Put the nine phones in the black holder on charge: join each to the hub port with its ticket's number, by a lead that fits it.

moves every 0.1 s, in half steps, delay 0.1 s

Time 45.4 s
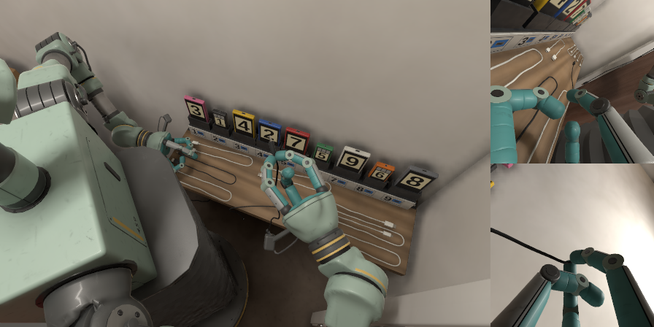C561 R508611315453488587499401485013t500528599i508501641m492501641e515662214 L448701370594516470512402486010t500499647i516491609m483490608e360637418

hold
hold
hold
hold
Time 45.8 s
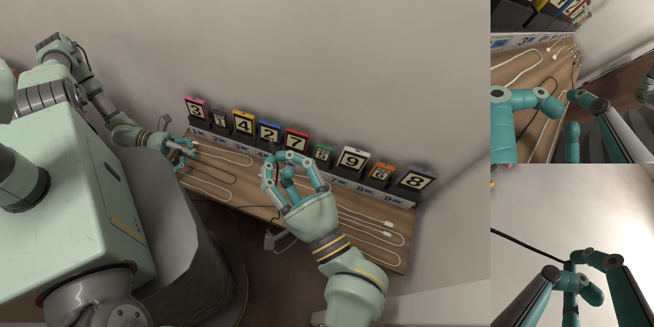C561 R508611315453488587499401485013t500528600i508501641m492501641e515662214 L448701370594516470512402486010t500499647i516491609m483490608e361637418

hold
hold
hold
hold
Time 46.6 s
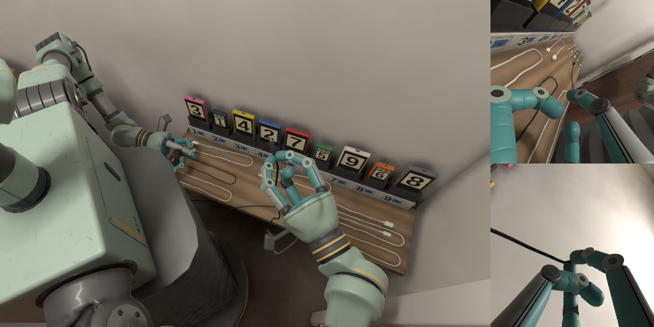C561 R508611315453488587499401485013t500528600i508501641m492501641e515662214 L448701370594516470512402486010t500499647i516491609m483490608e360637418

hold
hold
hold
hold
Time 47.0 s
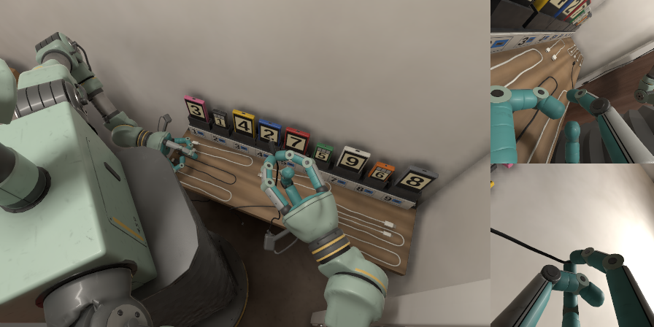C561 R508611315453488587499401485013t500528599i508501641m492501641e515662214 L448701370594516470512402486010t500499647i516491609m483490608e361637418

hold
hold
hold
hold
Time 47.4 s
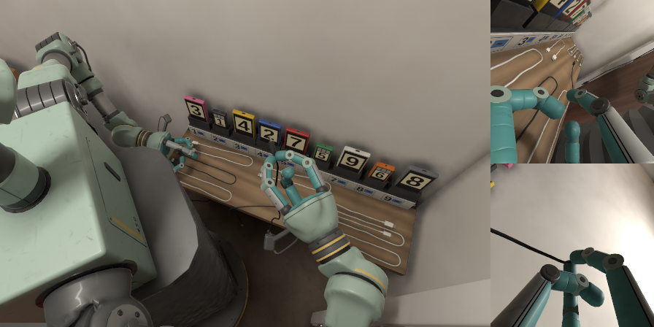C561 R508611315453488587499401485013t500528599i508501641m492501641e515662214 L448701370594516470512402486010t500499647i516491609m483490608e360637418

hold
hold
hold
hold
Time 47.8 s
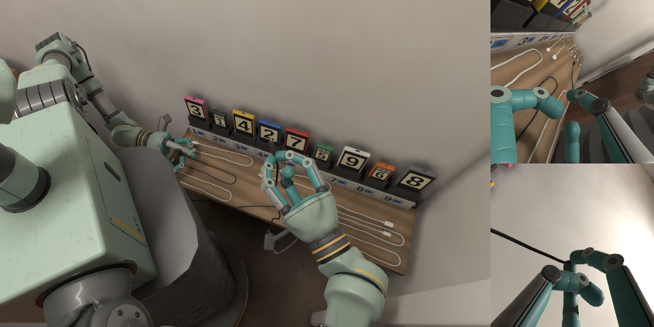C561 R508611315453488587499401485013t500528600i508501641m492501641e515662214 L448701370594516470512402486010t500499647i516491609m483490608e361637418

hold
hold
hold
hold
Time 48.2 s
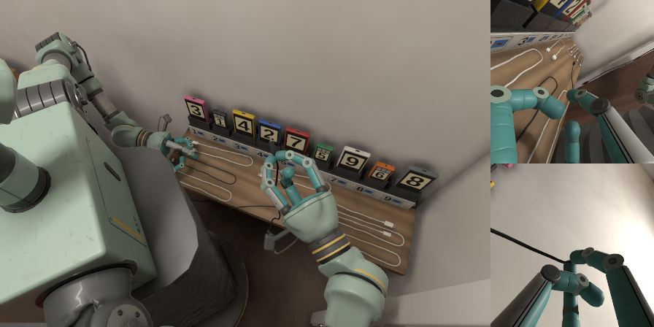C561 R508611315453488587499401485013t500528599i508501641m492501641e515662214 L448701370594516470512402486010t500499647i516491609m483490608e360637418

hold
R495494503
R492488506
R483480515
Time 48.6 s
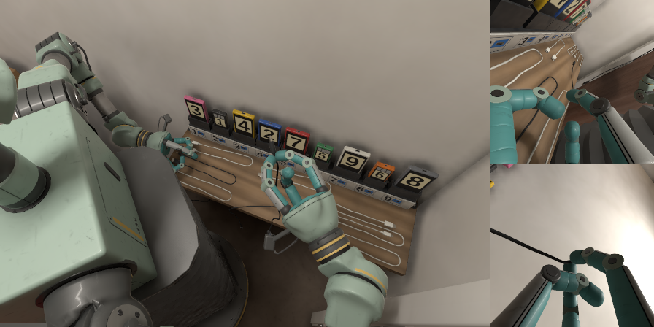C561 R508610316453488587499401485013t500528600i508501641m492501641e515662214 L448701370594516470512402486010t500499647i516491609m483490608e360637418

R477474522
R471466527502500499500
R468464531
R466464536
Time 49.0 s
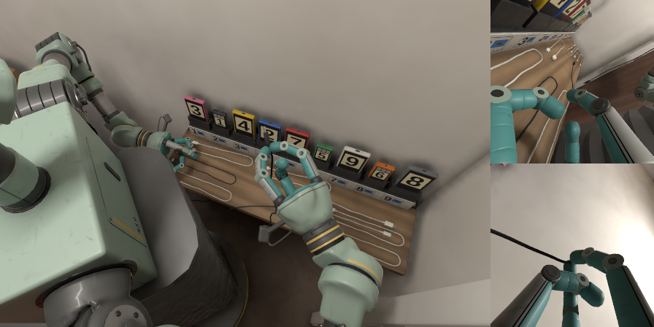C561 R505606320453487587499401485013t500528599i508501641m492501641e519660218 L448701370594516470512402486010t500499647i516491609m483490608e360637418

R467470538501502497500
R467476542503506496500
R469484546505508496500
R470488548506508495500
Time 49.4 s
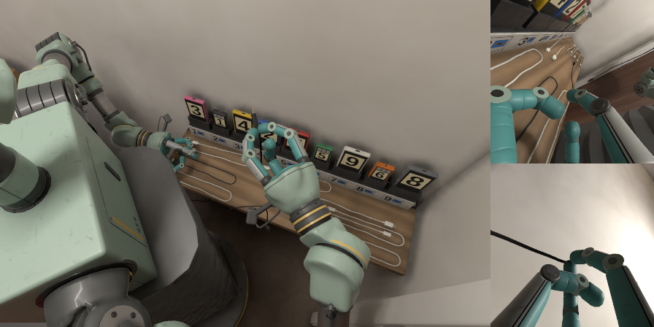C561 R500602327454487588497401484013t500528599i508501641m492501641e522658225 L448701370594516470512402486010t500499647i516491609m483490608e360637418

R469492551506508495500
R469492551505510493500e506508559
R468492549505510493500
R470492548505510496500
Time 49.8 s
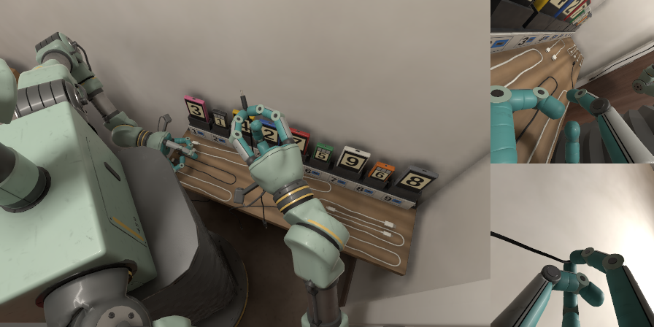C561 R495601335458486590493402481013t500528600i508501641m492501641e524659234 L448701370594516470512402486010t500499647i516491609m483490608e360637418

R471492550505510496500
R469494551505510496500
R469494551505510493500
R469494551505508493500
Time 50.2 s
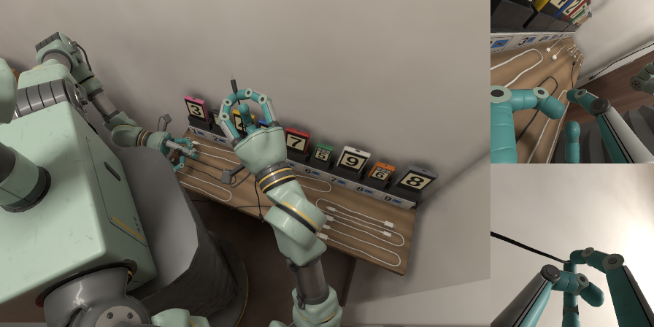C561 R490600344462485591490403480013t500528599i508501641m492501641e523661245 L448701370594516470512402486010t500499647i516491609m483490608e360637418

R471492550506508495500e478520579
R471492550506510495500e473522582
R471492550505510496500e470522581
R470494548504510494500
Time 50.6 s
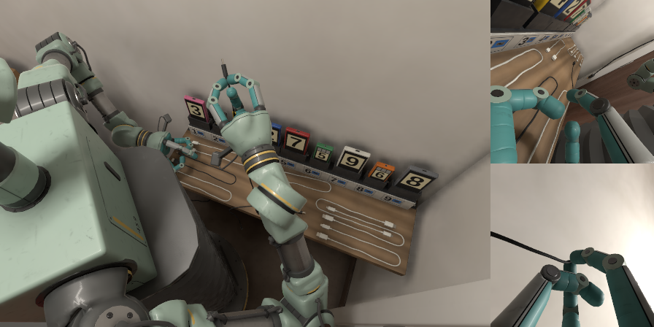C561 R486599353466483593485404477013t500528600i508501641m492501641e519664258 L448701370594516470512402486010t500499647i516491609m483490608e360637418

R473494544504508494500
R478494533505506496500
R484496523
R490496511502504499500
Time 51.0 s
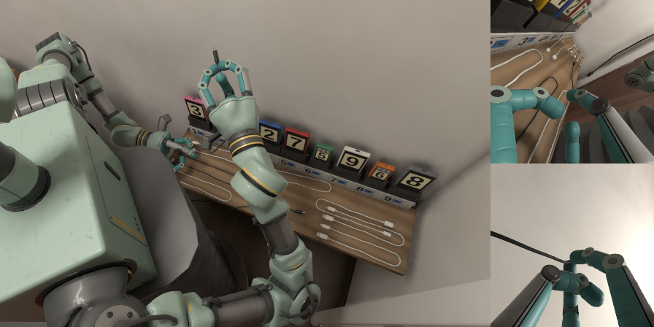C561 R482599360470482594481405475013t500528599i508501641m492501641e515666267 L448701370594516470512402486010t500499647i516491609m483490608e360637418

hold
hold
hold
hold
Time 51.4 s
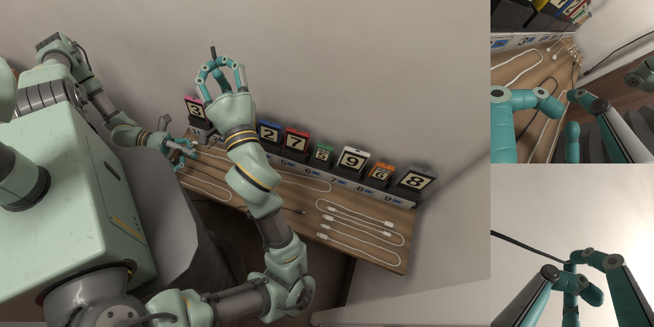C561 R481599361471482594481405475013t500528599i508501641m492501641e514666269 L448701370594516470512402486010t500499647i516491609m483490608e360637418

hold
hold
R500498496
hold
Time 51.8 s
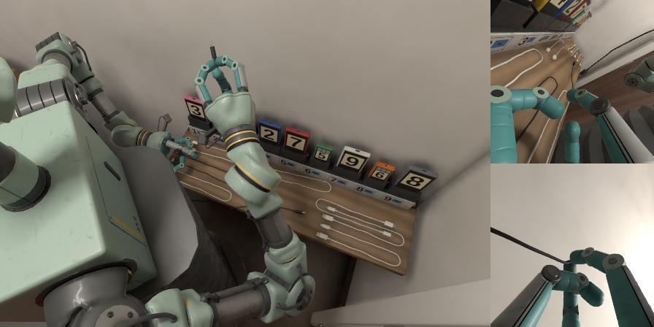C561 R481599361471482594481405475013t500528600i508501641m492501641e514666269 L448701370594516470512402486010t500499647i516491609m483490608e360637418

hold
hold
hold
hold
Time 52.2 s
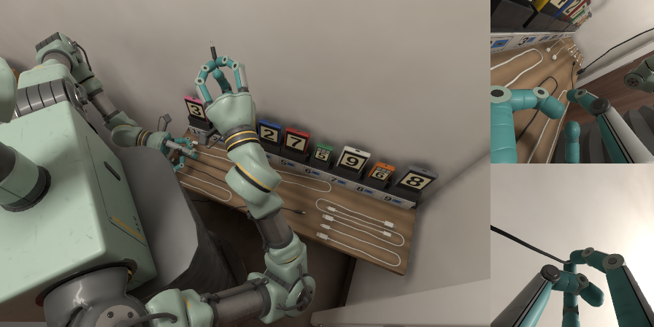C561 R481599361471482594481405475013t500528599i508501641m492501641e514666268 L448701370594516470512402486010t500499647i516491609m483490608e360637418

hold
hold
hold
hold
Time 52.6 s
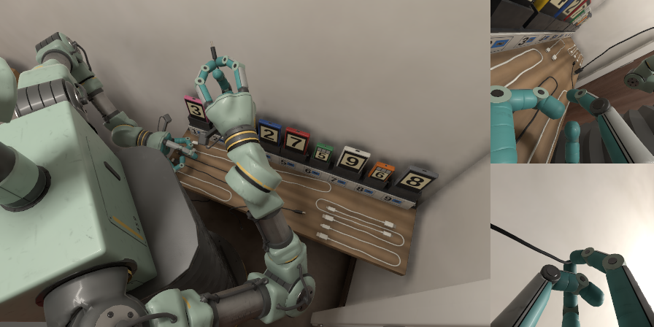C561 R481599361471482594481405475013t500528600i508501641m492501641e514666268 L448701370594516470512402486010t500499647i516491609m483490608e360637418

hold
hold
hold
hold
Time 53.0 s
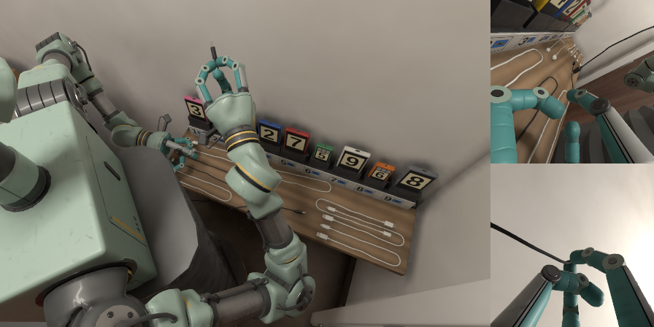C561 R481599361471482594481405475013t500528599i508501641m492501641e514666268 L448701370594516470512402486010t500499647i516491609m483490608e360637418

hold
hold
hold
hold
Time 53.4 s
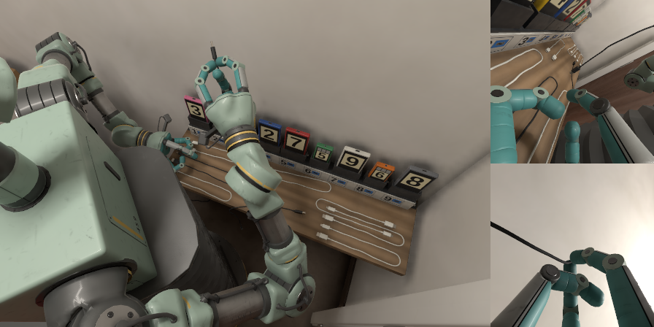C561 R481599361471482594481405475013t500528599i508501641m492501641e514666268 L448701370594516470512402486010t500499647i516491609m483490608e360637418

hold
hold
hold
hold
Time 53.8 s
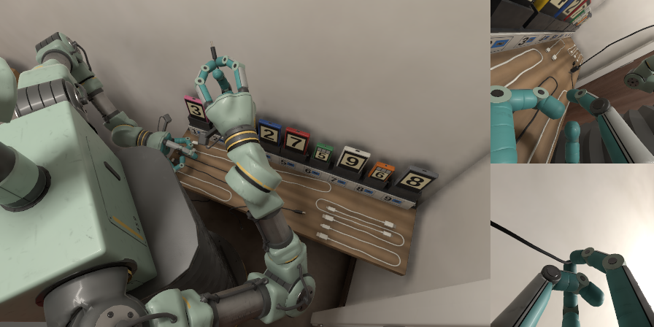C561 R481599361471482594481405475013t500528600i508501641m492501641e514666268 L448701370594516470512402486010t500499647i516491609m483490608e360637418

hold
hold
hold
hold
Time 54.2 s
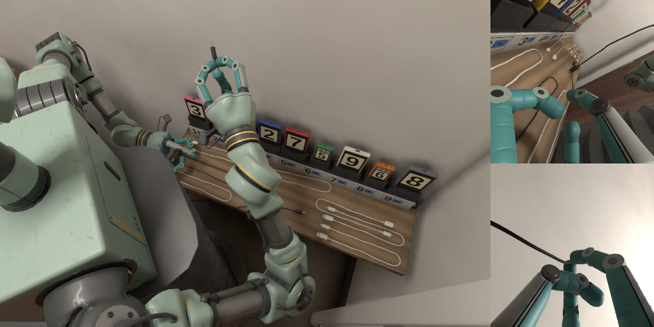C561 R481599361471482594481405475013t500528599i508501641m492501641e514666268 L448701370594516470512402486010t500499647i516491609m483490608e360637418

hold
hold
hold
hold
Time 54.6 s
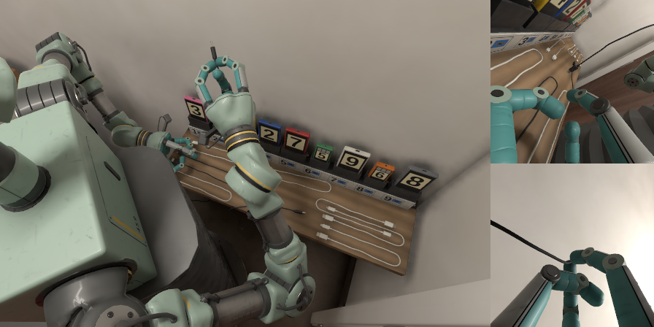C561 R481599361471482594481405475013t500528600i508501641m492501641e514666268 L448701370594516470512402486010t500499647i516491609m483490608e360637418

hold
hold
hold
hold
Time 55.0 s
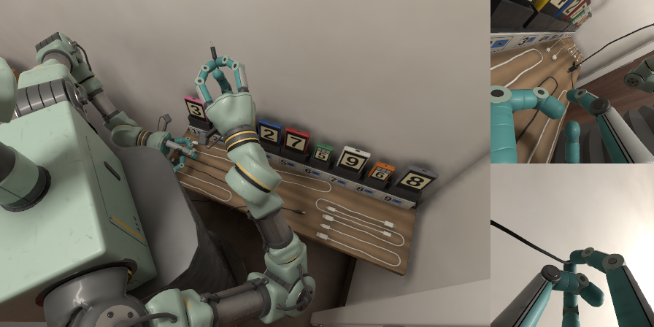C561 R481599361471482594481405475013t500528599i508501641m492501641e514666268 L448701370594516470512402486010t500499647i516491609m483490608e360637418

hold
hold
hold
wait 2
R502500495
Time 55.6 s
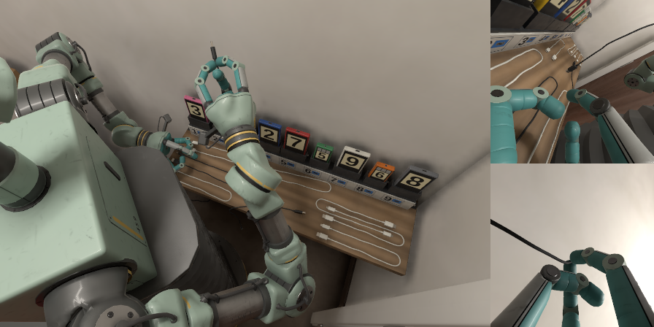C561 R481599361471482594481405475013t500528600i508501641m492501641e514666268 L448701370594516470512402486010t500499647i516491609m483490608e360637418

R507504492
R515514490
R523520487
R529528486
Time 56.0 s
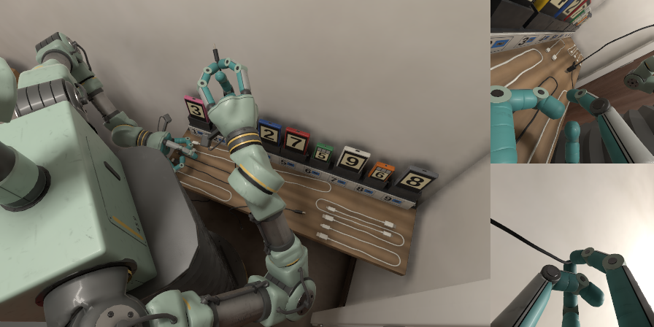C561 R483601361471482594481405475013t500528599i508501641m492501641e515667265 L448701370594516470512402486010t500499647i516491609m483490608e360637418

R532530484
R532532484e501512451
R534532483e501510451
R534532483e501506451
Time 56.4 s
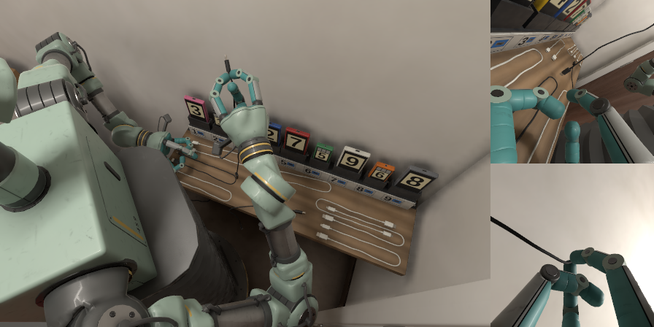C561 R489606359471482594481405475013t500528600i508501641m492501641e515669257 L448701370594516470512402486010t500499647i516491609m483490608e360637418

R535534485e502504450
R535534485499500498500e503500452
R534536483496502497500
R536540483493506495500
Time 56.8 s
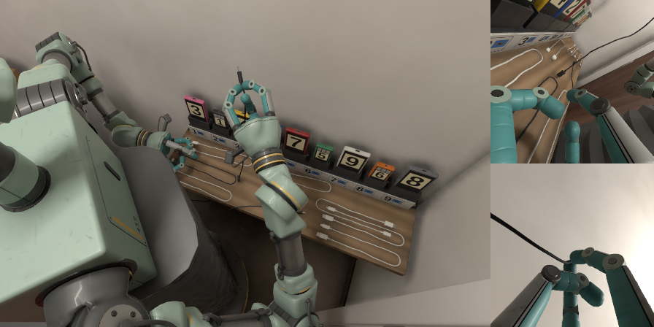C561 R495612357471482594480405476013t500528599i508501641m492501641e515669249 L448701370594516470512402486010t500499647i516491609m483490608e360637418

R538544482487510491500
R540548481482516486500
R541550480479520484500
R541552478476522483500
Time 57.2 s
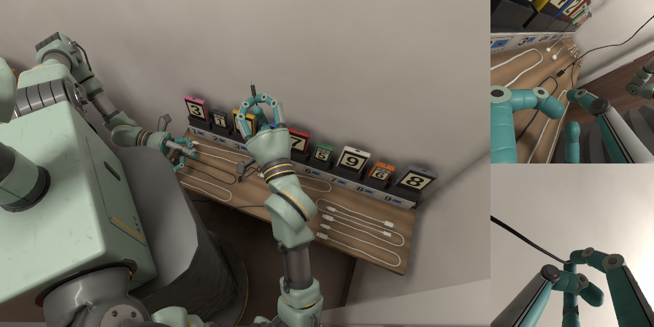C561 R501620354477492597473405486013t500528599i508501641m492501641e516668242 L448701370594516470512402486010t500499647i516491609m483490608e360637418

R543554479475522481500
R541554480473522482500
R541554480473522482500
R540554481474520484500e502496481
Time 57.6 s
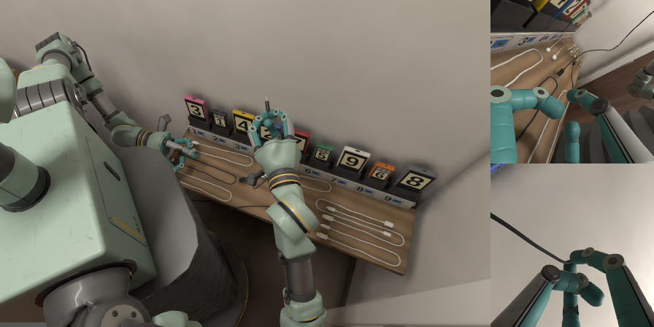C561 R508630351489508599462407503013t500528600i508501641m492501641e517667237 L448701370594516470512402486010t500499647i516491609m483490608e360637418

R540556481474518484500
R534562483472508489500
R528566484468498493500
R523570487464488499500
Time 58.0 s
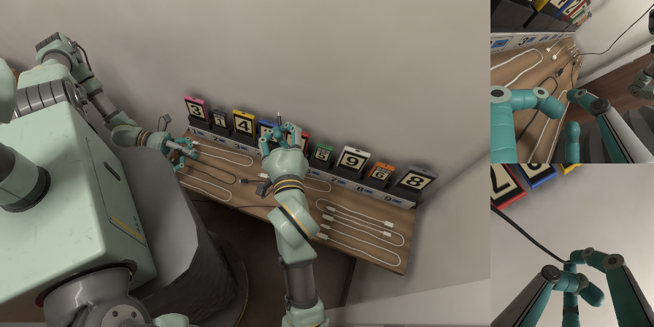C561 R514641349496523597457412520013t500528599i508501641m492501641e519665233 L448701370594516470512402486010t500499647i516491609m483490608e360637418

R519574489461480503500
R518576491461476506500e538448495
R518576491460476508500e535454508
R515576490460474508500
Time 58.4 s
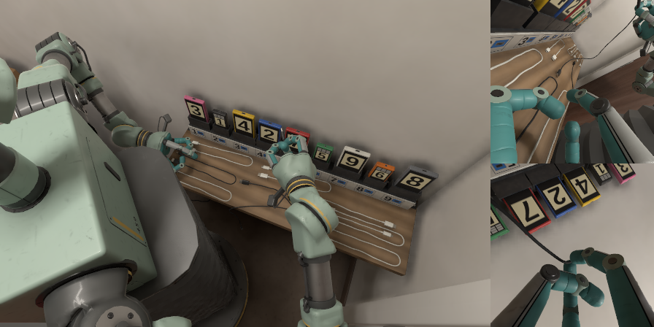C561 R517654348485544589455417533013t500528600i508501641m492501641e525657231 L448701370594516470512402486010t500499647i516491609m483490608e360637418

R512576492461474508500
R505574497464472508500
R498574501468470507500
R486572507472468507500
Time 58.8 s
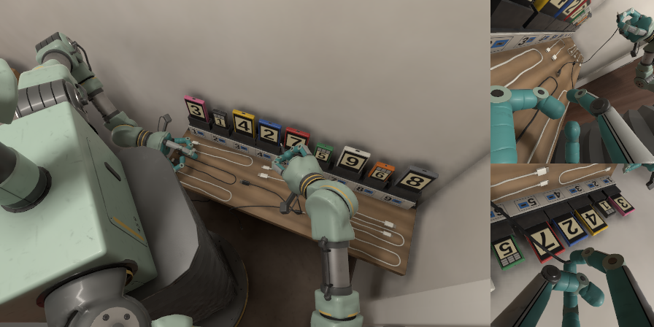C561 R519667347470559574453423543013t500528599i508501641m492501641e529652236 L448701370594516470512402486010t500499647i516491609m483490608e360637418

R476572514477466507500
R467570518481464507500
R463568520482462509500
R461568521484462508500
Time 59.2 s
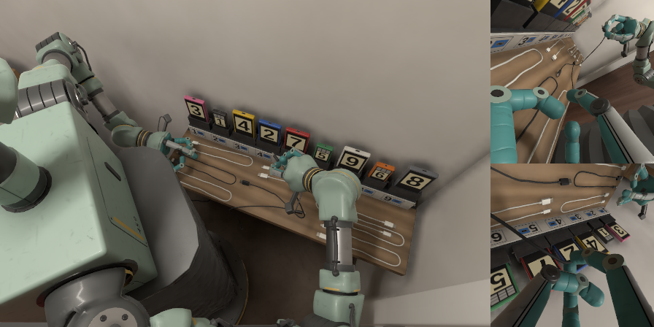C561 R514679350454566559448426542013t500528599i508501641m492501641e529652246 L448701370594516470512402486010t500499647i516491609m483490608e360637418

R461568521484464508500
R463566520486464507500
R465562519486468507500
R471548514487474506500
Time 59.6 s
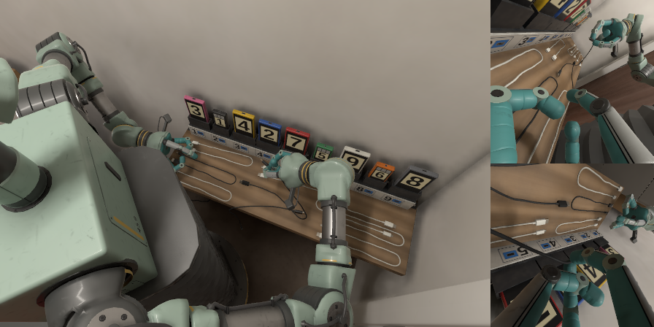C561 R508691353440568542443427538013t500528600i508501641m492501641e527653259 L448701370594516470512402486010t500499647i516491609m483490608e360637418

R478534510491480504500
R487518504
hold
hold
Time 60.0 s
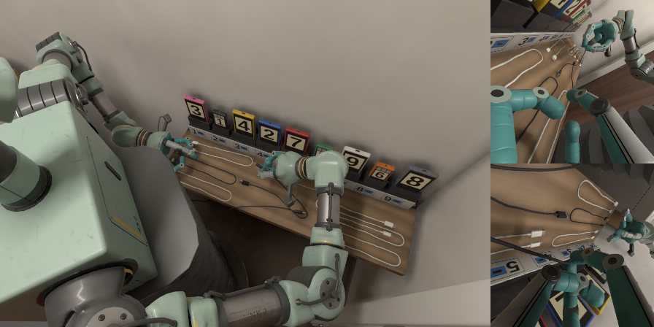C561 R505695354436568534442427535013t500528599i508501641m492501641e525654265 L448701370594516470512402486010t500499647i516491609m483490608e360637418

R498498496
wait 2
R504490498
R508480498
R518462500501498502500
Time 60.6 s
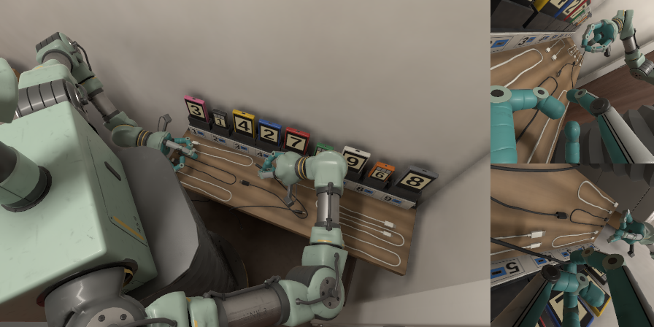C561 R505695354436568534441427535013t500528600i508501641m492501641e526653266 L448701370594516470512402486010t500499647i516491609m483490608e360637418

R526448503504496503500
R531434505504494503500
R535428508504494503500
R537422507504494503500
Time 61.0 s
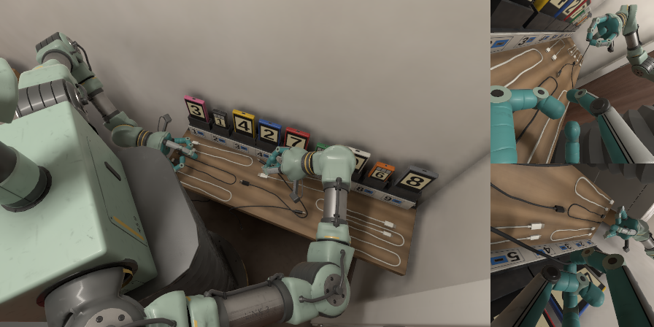C561 R509687355434567534442426533013t500528599i508501641m492501641e528647268 L448701370594516470512402486010t500499647i516491609m483490608e360637418

R538422506503494505500
R538424504503494505500
R533432504
R523454502503496501500
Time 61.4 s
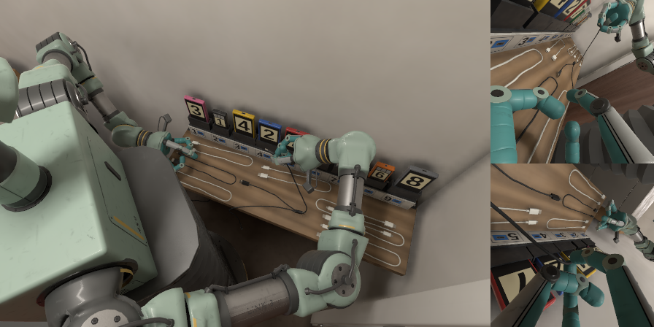C561 R515675356431565532442424530013t500528599i508501641m492501641e531639272 L448701370594516470512402486010t500499647i516491609m483490608e360637418

R512480501502496499500
R499516498499494498500
R488542499497492495500
R483562497497492493500
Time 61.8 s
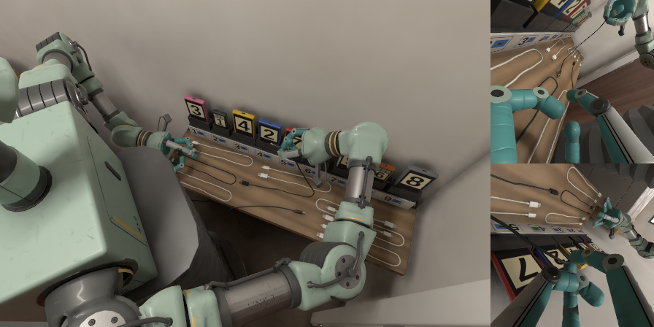C561 R517673357431565531441424528013t500528600i508501641m492501641e531638274 L448701370594516470512402486010t500499647i516491609m483490608e360637418

R479570497497492493500
R475572499497492493500
R471570500497492493500
R470566501497494493500
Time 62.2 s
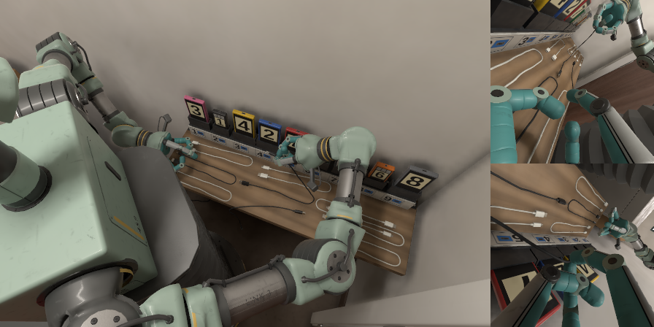C561 R514685357432568526437427527013t500528599i508501641m492501641e527643276 L448701370594516470512402486010t500499647i516491609m483490608e360637418

R466564503497494495500
R464564504497494495500
R463564507497494495500
R463564507
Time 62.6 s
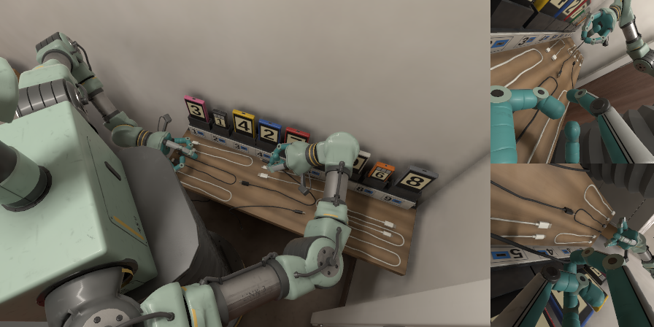C561 R509696358433571522434430526013t500528600i508501641m492501641e523649279 L448701370594516470512402486010t500499647i516491609m483490608e360637418

R463562507497496495500
R465560506498496496500
R467554505498496496500
R475544503498496496500
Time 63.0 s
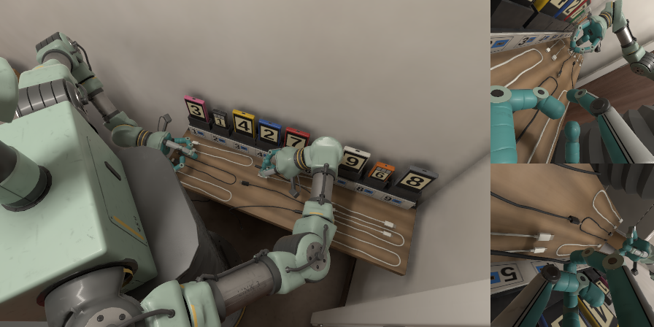C561 R503706359434573520432431525013t500528599i508501641m492501641e519654282 L448701370594516470512402486010t500499647i516491609m483490608e360637418

R481530502
R488516499
hold
hold
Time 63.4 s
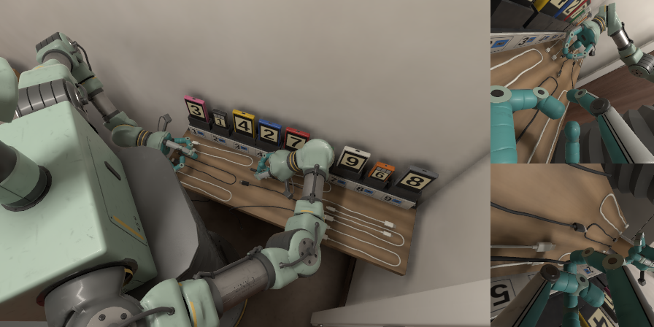C561 R501712360435574518431433525013t500528599i508501641m492501641e517656283 L448701370594516470512402486010t500499647i516491609m483490608e360637418

hold
hold
hold
hold
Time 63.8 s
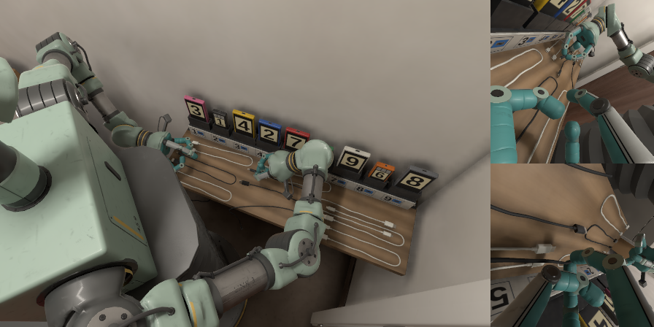C561 R500712360435574518430433525013t500528600i508501641m492501641e517656283 L448701370594516470512402486010t500499647i516491609m483490608e360637418

hold
hold
hold
hold
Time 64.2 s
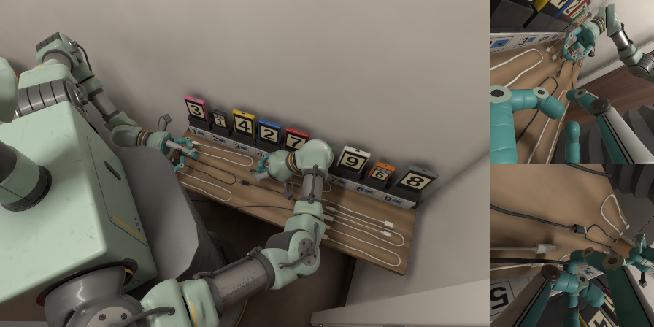C561 R500712360435574518430433525013t500528599i508501641m492501641e517656283 L448701370594516470512402486010t500499647i516491609m483490608e360637418

hold
hold
hold
hold
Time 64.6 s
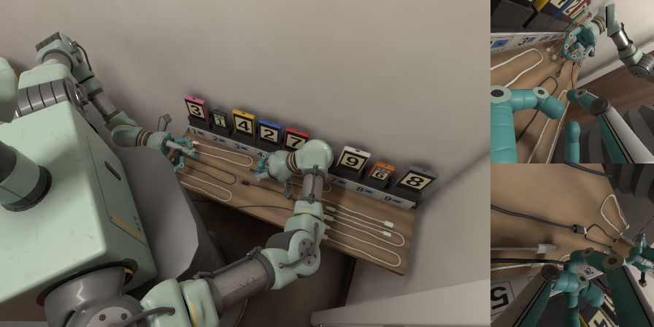C561 R500712360435574518430433525013t500528600i508501641m492501641e517656283 L448701370594516470512402486010t500499647i516491609m483490608e360637418

hold
hold
hold
hold
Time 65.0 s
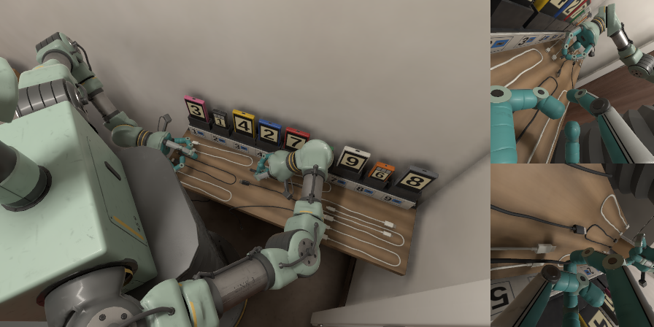C561 R500712360435574518430433525013t500528599i508501641m492501641e517656283 L448701370594516470512402486010t500499647i516491609m483490608e360637418

hold
hold
hold
hold
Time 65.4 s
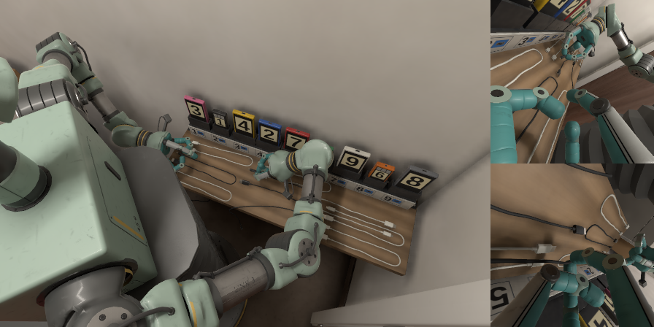C561 R500712360435574518430433525013t500528599i508501641m492501641e517656283 L448701370594516470512402486010t500499647i516491609m483490608e360637418

hold
hold
hold
hold
